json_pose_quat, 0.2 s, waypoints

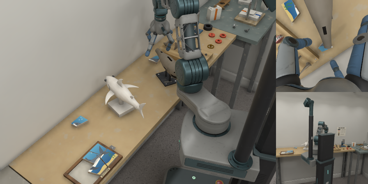R 383 -464 123, -2 -2 -100, 95 -32 -1, 83, tips 0 -51 158, 124 0 138, 0 50 157, -124 0 138. Base. Camera 126 918 1058, 20 -71 -67, -97 -26 -1
{"arm": {"position": [0.383, -0.464, 0.123], "rotation": [0.003, 0.812, 0.583, -0.013], "gripper": 0.083, "thumb": [0.000, -0.051, 0.158], "index": [0.124, 0.000, 0.138], "middle": [0.000, 0.050, 0.157], "ring": [-0.124, 0.000, 0.138]}, "base": [0.000, 0.000, 0.000]}

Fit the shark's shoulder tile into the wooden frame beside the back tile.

{"arm": {"position": [0.393, -0.483, 0.079], "rotation": [0.022, 0.850, 0.525, -0.037], "index": [0.123, 0.000, 0.139], "middle": [0.000, 0.051, 0.157]}}
